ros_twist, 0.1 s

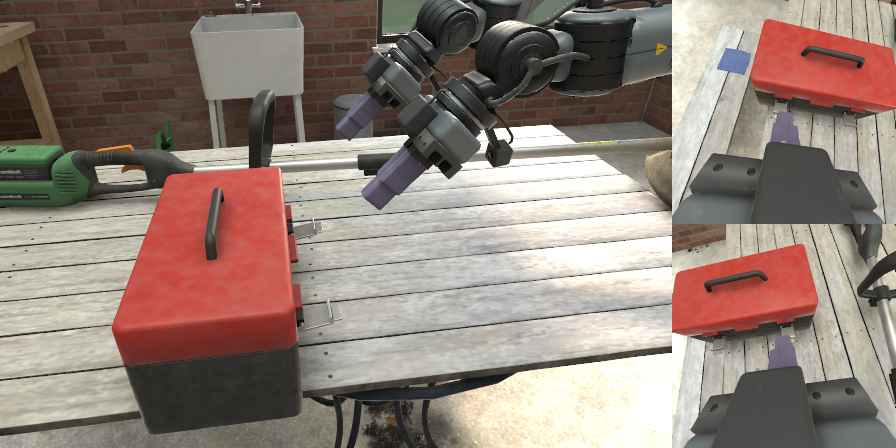R 606 -19 1011, 71 0 -71, 0 -100 0, 0. L 605 206 1011, 71 0 -71, 0 -100 0, 0. Camera 717 714 1280, -10 -85 -51, -99 13 -2

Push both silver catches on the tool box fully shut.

right_twist: {linear: {x: -0.006, y: -0.003, z: -0.029}, angular: {x: 0.00, y: 0.00, z: 0.00}}
right_gripper: {position: 0.000}
left_twist: {linear: {x: 0.002, y: 0.001, z: -0.018}, angular: {x: 0.00, y: 0.00, z: 0.00}}
left_gripper: {position: 0.001}
